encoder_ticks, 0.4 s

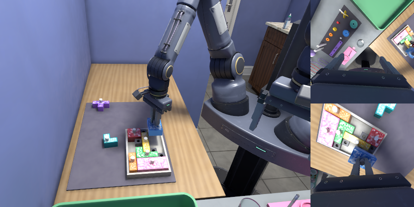R joints 3 22 -11 119 -26 37 14, 379 -289 108, 1 0 -100, -10 -100 0, 13. L joints -25 19 0 89 -18 81 29, 430 117 334, 0 0 -100, 0 -100 0, 110. Torso joints 538. Base. Camera 871 143 627, -62 -55 -56, -70 71 7
2082,2303,1928,3401,1749,2469,2203,13,1763,2263,2047,3061,1840,2973,2380,110,538,0,0,2048

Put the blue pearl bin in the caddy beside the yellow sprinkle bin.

2087,2337,1921,3410,1735,2427,2210,0,1763,2262,2047,3062,1840,2972,2381,110,538,0,0,2048
